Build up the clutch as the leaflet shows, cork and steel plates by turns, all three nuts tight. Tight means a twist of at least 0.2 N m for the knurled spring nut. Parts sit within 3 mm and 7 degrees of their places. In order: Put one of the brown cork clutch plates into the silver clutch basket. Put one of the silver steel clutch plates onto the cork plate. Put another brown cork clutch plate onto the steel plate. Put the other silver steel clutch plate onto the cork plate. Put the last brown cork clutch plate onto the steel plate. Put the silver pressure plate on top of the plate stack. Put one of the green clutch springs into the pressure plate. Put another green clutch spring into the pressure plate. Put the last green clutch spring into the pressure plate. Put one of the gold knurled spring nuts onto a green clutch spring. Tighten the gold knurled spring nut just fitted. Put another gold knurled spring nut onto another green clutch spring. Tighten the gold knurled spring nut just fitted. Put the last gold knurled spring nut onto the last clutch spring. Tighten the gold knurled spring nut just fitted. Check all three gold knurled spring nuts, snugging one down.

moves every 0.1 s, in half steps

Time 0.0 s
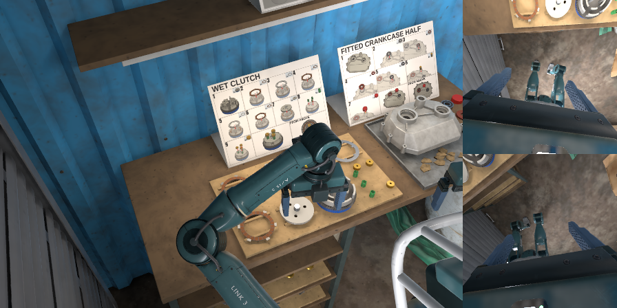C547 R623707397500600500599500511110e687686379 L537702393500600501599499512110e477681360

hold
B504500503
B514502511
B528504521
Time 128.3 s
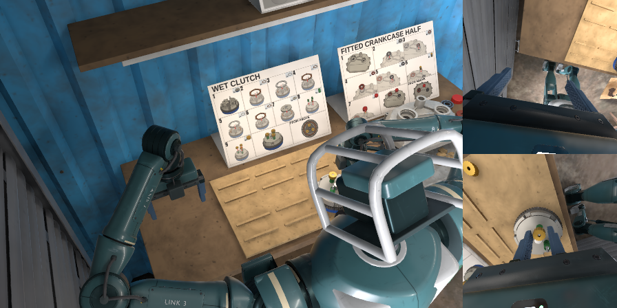C547 R576760459500600500532500405031e651703453 L459702397500600502592499540110e434682334

R500498500500388500500
R500500500500388500500e500500500
R500500500500390500500
R500500500500390500500
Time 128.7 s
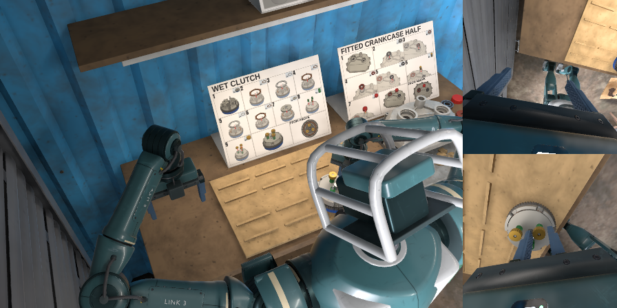C547 R576760459500600500591500459031e651703453 L459702397500600502592499540110e434682334

R500502500500388500500e500500500
R500500500500388500500
R500500500500388500500
R500500500500390500500
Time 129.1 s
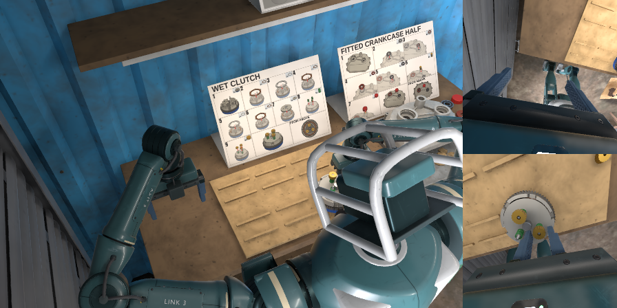C547 R576760458500600500592500540031e651703453 L459702397500600502592499540110e434682334

R500500500500388500500e502494499
R500500500500388500500
R500498500500396500500
R500498500500434500500
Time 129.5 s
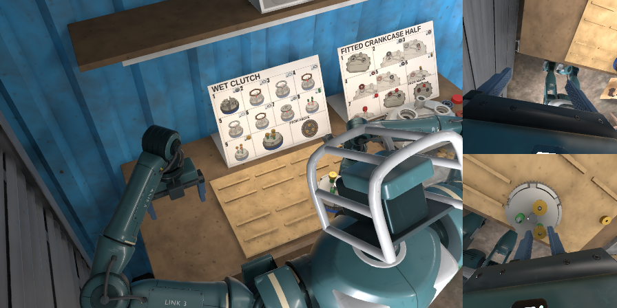C547 R576760459500600500542500591031e651703453 L459702397500600502592499540110e434683334

R500500500500476500500
hold
hold
R500502500500548500491
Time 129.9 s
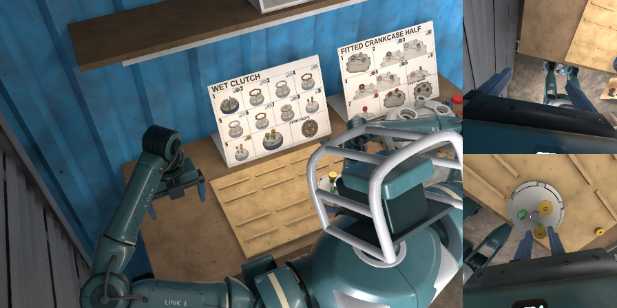C547 R576760459500600500523500597031e651703453 L459702397500600502592499540110e434682334

R500502500500594500500
R500500500500612500491e500496500
R500500500500612500500
R500500500500612500500
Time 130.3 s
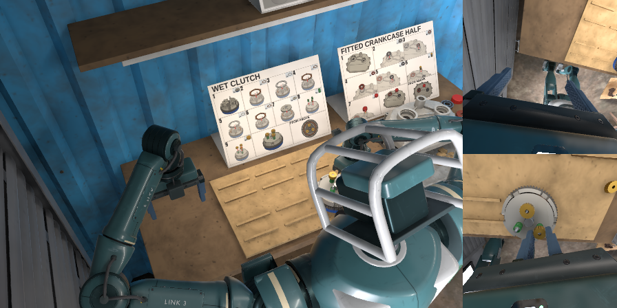C547 R576760459500600500584500555023e651703453 L459702397500600502592499540110e434682334

R501500502500610500491
R501500502500612500500e500496500
R501500502500612500500
R503500500500612500500
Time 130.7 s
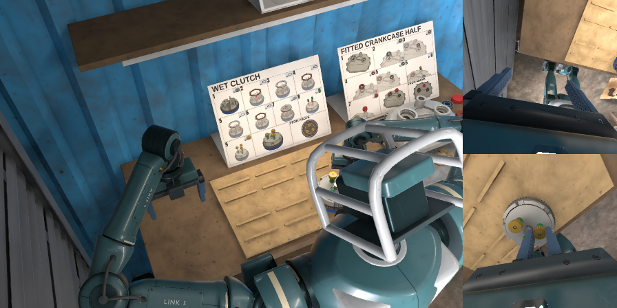C547 R576760458500600500597500475023e651703453 L459702397500600502592499540110e434682334

R503500500500612500500
R503500500500612500500e502496499
R504500502500614500500
R506500501500612500500
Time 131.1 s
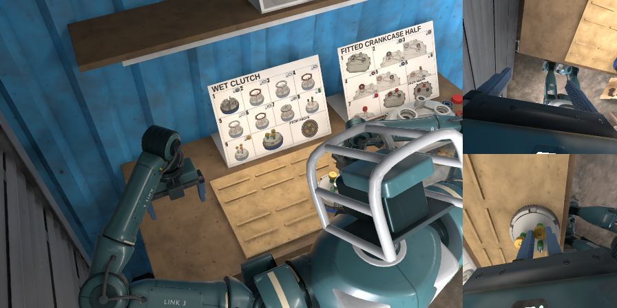C547 R576760459500600500547500412023e651703453 L459702397500600502592499540110e434682334

R504500499500612500500e503492498
R504498499499612498500
R506498498499612498500
R506498498499612498500
